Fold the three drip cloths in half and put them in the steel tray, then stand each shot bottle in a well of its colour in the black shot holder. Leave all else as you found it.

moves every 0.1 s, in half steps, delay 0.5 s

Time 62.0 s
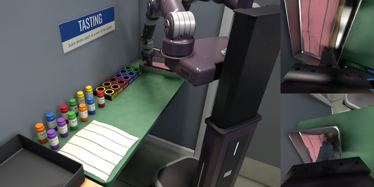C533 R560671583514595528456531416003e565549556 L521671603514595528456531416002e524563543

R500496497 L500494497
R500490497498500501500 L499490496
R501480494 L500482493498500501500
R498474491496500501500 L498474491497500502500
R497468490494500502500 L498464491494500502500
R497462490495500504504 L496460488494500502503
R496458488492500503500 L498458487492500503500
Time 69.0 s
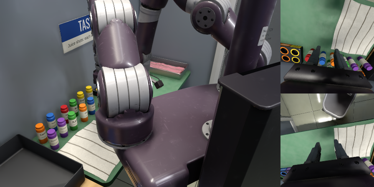C533 R503643445500600500455500411045e522520433 L464643465500600500455500411045e477534420

R471528452 L472526453
R469528453 L472528453
R469526453 L472526456
R471526452 L472526453
R472526453 L474524455
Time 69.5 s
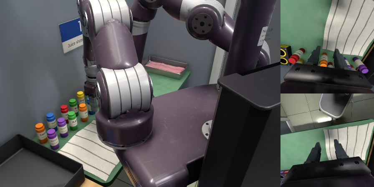C533 R495651433500600500455500411045e513527425 L456651453501600500455500411045e471536417

R475526456 L476524458500502503500
R478520464 L479520466
R485512474 L486512475
R492508483 L492506486
L498502494
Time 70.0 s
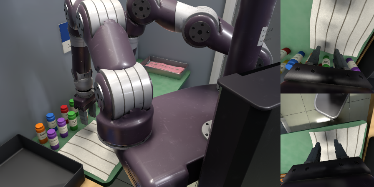C533 R486659420500600500455500411045e506536415 L448659441501600500455501411045e463539414

R502500499
R503498500500502500500
hold
R502498499
L502498499
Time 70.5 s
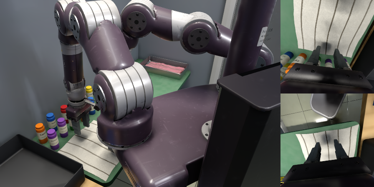C533 R480664411500600500455500411045e503541408 L442664433500600500454500411045e458542411

R503502500 L502500499
R503506500 L503504500
R503512500 L501512502
R504516502 L501518502
R504520502 L501518502
R503520500 L501520502
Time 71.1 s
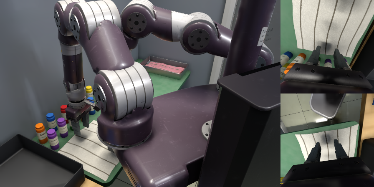C533 R480664411500600500454500411045e503542408 L442664433500600500454500411045e457542411

R503520500 L501520502
R503520500 L500520500
R503520500 L500520500
R503520500 L502520499
R504520499 L503518500
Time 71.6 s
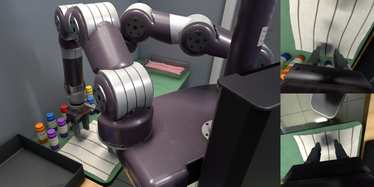C533 R480669412500600500454500411045e502545408 L442668433500600500454500411045e457546412

R502518499 L504518499
R502512499 L503514498
R502506499 L502506499
R503506500 L502504499
hold
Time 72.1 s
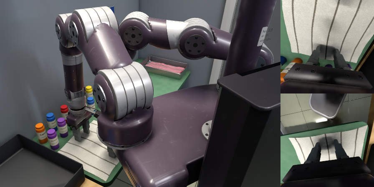C533 R481675412501600500454500411045e500551409 L441675434500600500454500411045e456552413

hold
R503506500500498500493 L502504499500500500492
hold
R503506500500500500500
hold
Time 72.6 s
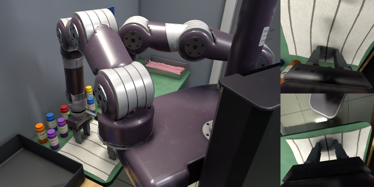C533 R480677412500600500454500411045e500554409 L442677434500600500454500411045e456555413

R503506498500500500491 L502504499500500500492
hold
hold
hold
R503506500500500500493 L502504499500500500493
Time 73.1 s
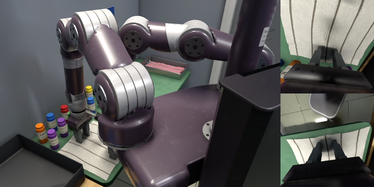C533 R480677412500600500454500411039e500554409 L442677434500600500454500411038e456555413

hold
hold
hold
R504506499500500500492 L502504499500500500492
hold
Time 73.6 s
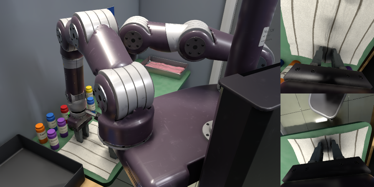C533 R480677412500600500454500411030e500554409 L442677434500600500454500411031e456555413

hold
hold
R504506499500500500493 L502504499500500500493
hold
hold
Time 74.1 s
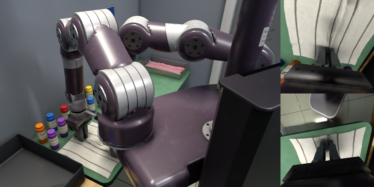C533 R480677412500600500454500411017e500554409 L442677434500600500454500411017e456555413

hold
R504506499500500500494 L503504500500500500494
R504506499500500500494 L503504500500500500494
hold
hold
hold
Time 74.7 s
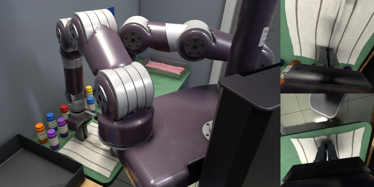C533 R480677412500600500454500411011e500554409 L442677434500600500454500411011e456555413

L503506500501500502490
hold
hold
hold
hold
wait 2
